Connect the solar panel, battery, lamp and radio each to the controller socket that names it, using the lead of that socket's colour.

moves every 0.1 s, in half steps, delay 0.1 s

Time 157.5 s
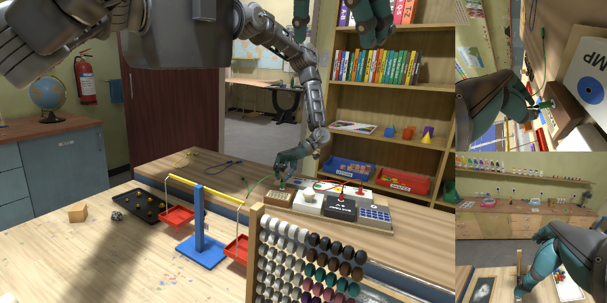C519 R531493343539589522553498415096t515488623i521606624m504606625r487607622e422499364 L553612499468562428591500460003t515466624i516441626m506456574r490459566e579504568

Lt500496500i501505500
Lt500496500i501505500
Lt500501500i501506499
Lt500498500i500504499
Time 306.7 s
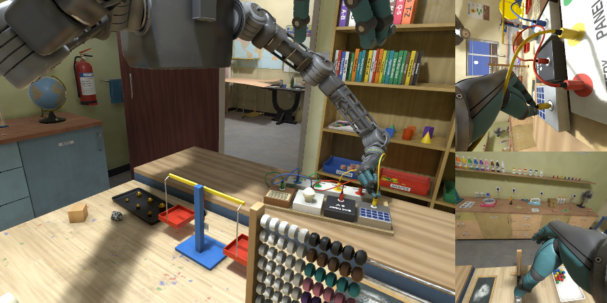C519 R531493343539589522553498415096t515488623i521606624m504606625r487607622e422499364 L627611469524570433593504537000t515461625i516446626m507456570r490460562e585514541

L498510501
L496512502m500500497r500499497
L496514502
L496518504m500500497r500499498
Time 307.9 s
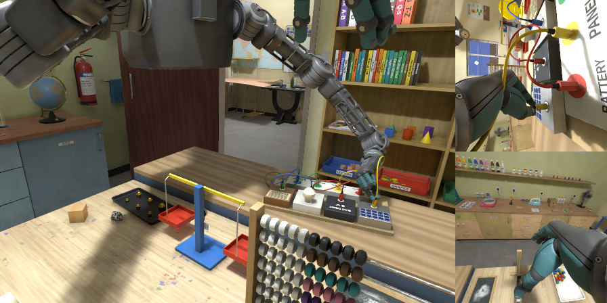C519 R532493343539589522553498415096t515488623i521606624m504606625r487607622e422499364 L627614469524569432593504537000t510460624i516445626m507455563r490458556e584517539

L498508501
L500504500
L502502499
L504500498
L504500498
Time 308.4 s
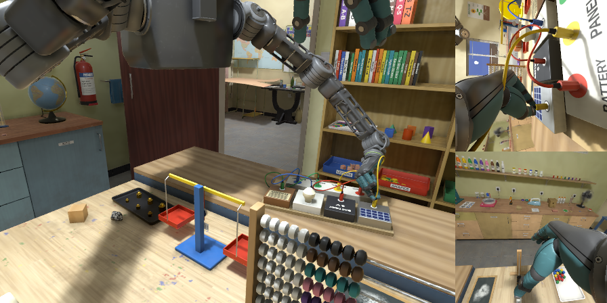C519 R531493343539589522553498415096t515488623i521606624m504606625r487607622e422499364 L627614469524570432593504537000t511460624i516445626m507455563r490458556e585517539

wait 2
Lt504490497i502514496r500500501
Lt503502499i500500499m500501504r500501504
Lt503516500i498482500m500500506r500502508
Lt503521500i499479500m500502508r500501507
Li499481498m500500503r500501506
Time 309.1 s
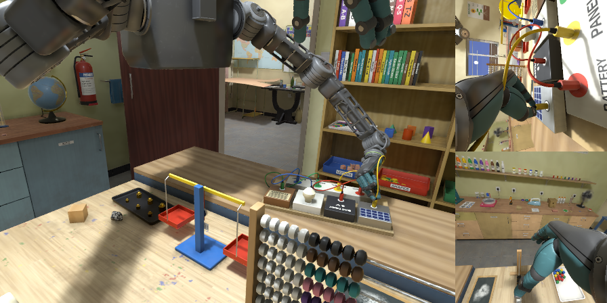C519 R531493343539589522553498415096t515488623i521606624m504606625r487607622e422499364 L627614469524570433593504537000t514464624i516442626m507456567r490459560e585517539

Li500492499m500500502
Li500499499m500500503
Lr500500501
hold
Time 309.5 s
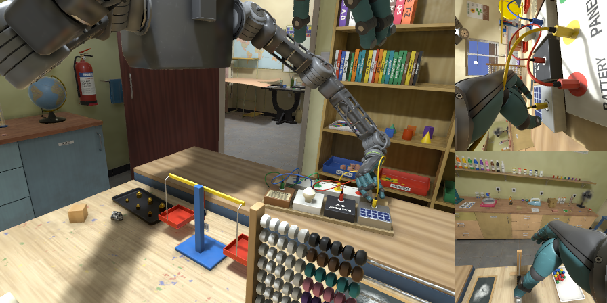C519 R531493343539589522553498415096t515488623i521606624m504606625r487607622e422499364 L627614469524570433593504537027t515482624i515424625m507456572r490460565e585517539

hold
L499496503t500499500
L498490505
L497482513
L494472519
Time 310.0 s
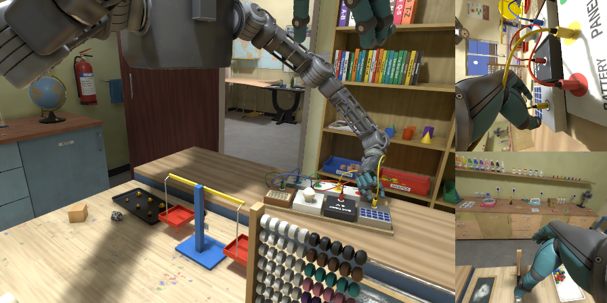C519 R531493343539589522553498415096t515488623i521606624m504606625r487607622e422499364 L627613469524570433593504537026t515482624i515425625m507457574r490460566e585516540

L491462527
L489450532
L485440537
L481430543
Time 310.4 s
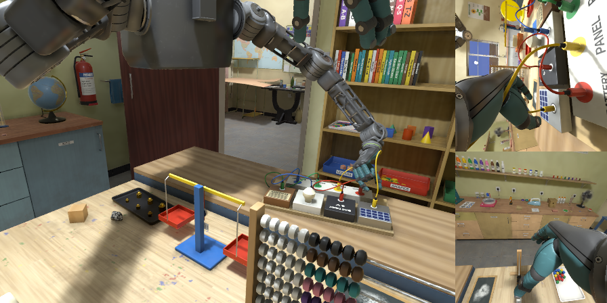C519 R531493343539589522553498415096t515488623i521606624m504606625r487607622e422499364 L625606474524570433593503537026t515481624i515425625m507457574r490460566e586509550

L479422547
L476416550
L476416550
L477422547
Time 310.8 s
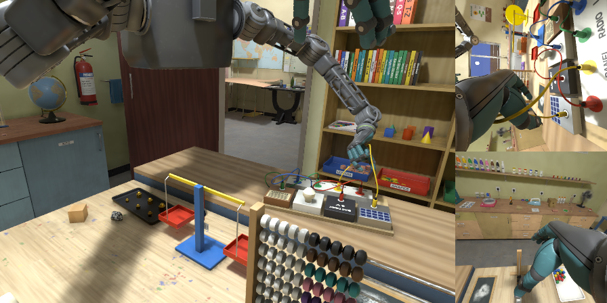C519 R531493343539589522553498415096t515488623i521606624m504606625r487607622e422499364 L621591483524570433593503537026t515481624i515425625m507457574r490460566e585494565

L483436538
L494448528t497502500
L503460523
L508472512t492501499
